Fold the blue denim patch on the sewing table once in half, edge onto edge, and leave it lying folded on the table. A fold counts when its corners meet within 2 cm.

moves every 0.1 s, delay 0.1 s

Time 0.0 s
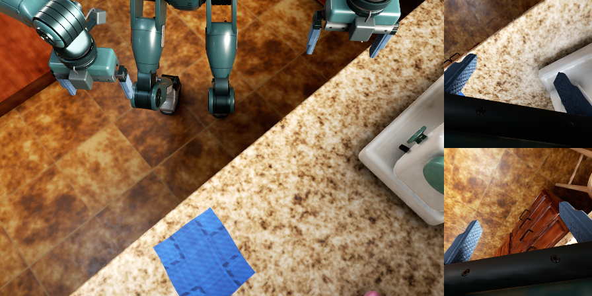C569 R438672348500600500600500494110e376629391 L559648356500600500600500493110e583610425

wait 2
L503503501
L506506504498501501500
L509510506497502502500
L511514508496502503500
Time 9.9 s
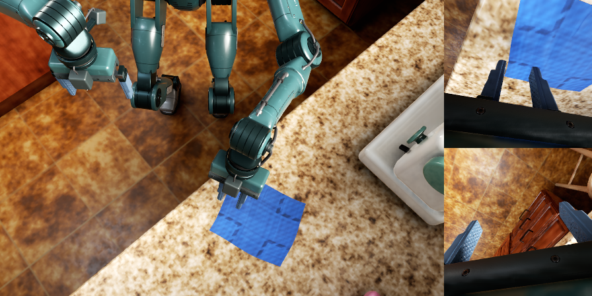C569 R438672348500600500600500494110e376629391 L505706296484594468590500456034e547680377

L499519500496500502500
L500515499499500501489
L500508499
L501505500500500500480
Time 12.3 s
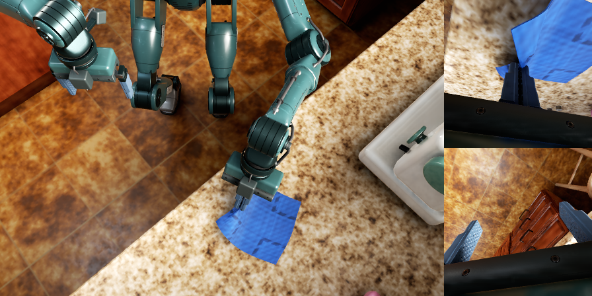C569 R438672348500600500600500494110e376629391 L513700292481591464590500455003e551675377

L532502484
L530512486
L524519488
L517520492
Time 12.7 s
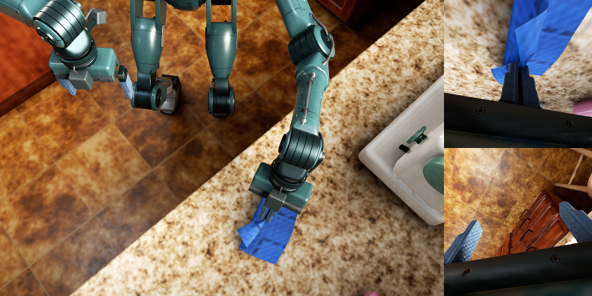C569 R438672348500600500600500494110e376629391 L526703285481591464589501455003e551672376

L510517495
L505510498
hold
L500500500
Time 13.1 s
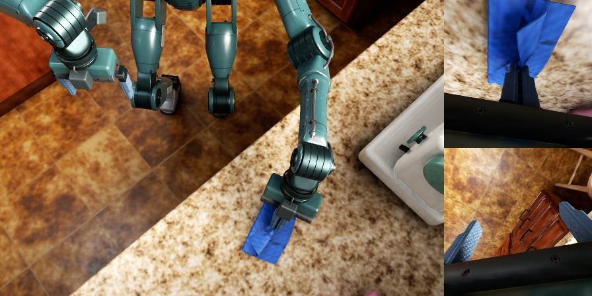C569 R438672348500600500600500494110e376629391 L530709283481591464589500455003e551673376

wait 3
L499500500
L499499500
L499499500
hold
hold
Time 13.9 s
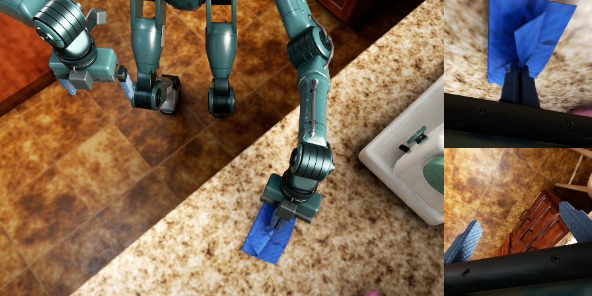C569 R438672348500600500600500494110e376629391 L530708283482591463590500455003e551673376

L500500500500500500511
hold
hold
hold
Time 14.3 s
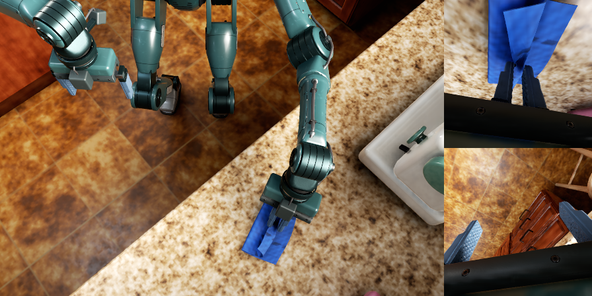C569 R438672348500600500600500494110e376629391 L530708283482591463590500455014e551673376

L501501500500500499512
L504502498499500498500
L509503495498500495516
L514502493497500493500
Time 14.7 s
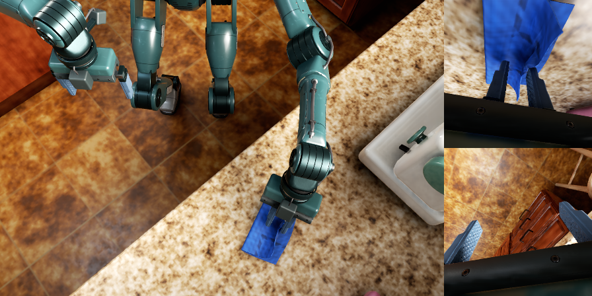C569 R438672348500600500600500494110e376629391 L532709282485591462589496455034e551673376

L516498492496500491514
L516489493496500492500
L513480495497500494511
L507469500498500496500
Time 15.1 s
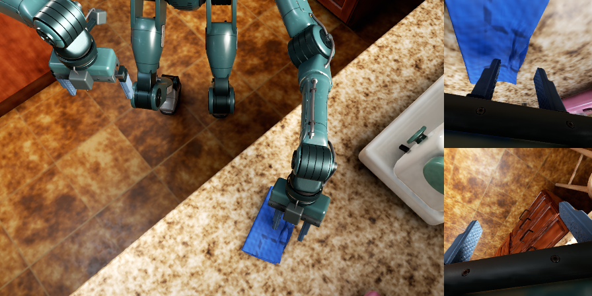C569 R438672348500600500600500494110e376629391 L538705279495590457588484456057e551670376

L500463506499500498511
L494459513500500500500
L490460519500500500511
L487463524500500500500
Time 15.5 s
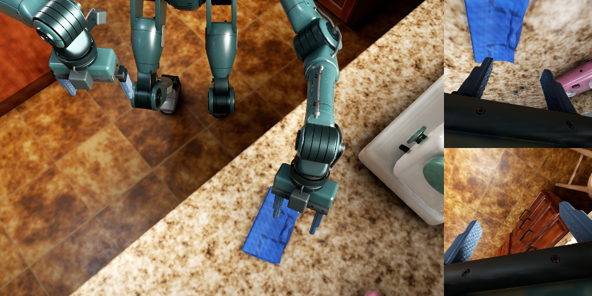C569 R438672348500600500600500494110e376629391 L536688284496590456588482456077e555666376

L486467526501500500503e512493505
L487473524
L489479520
L492488511
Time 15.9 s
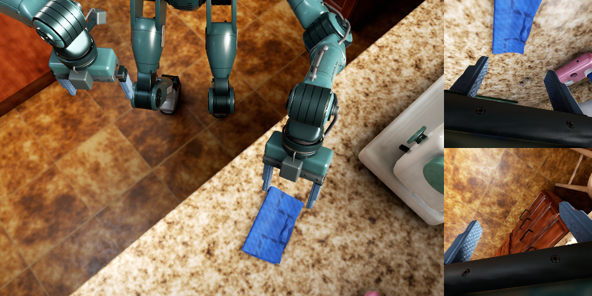C569 R438672348500600500600500494110e376629391 L531675294496590456588482456080e559664378

L497496504
hold
hold
hold
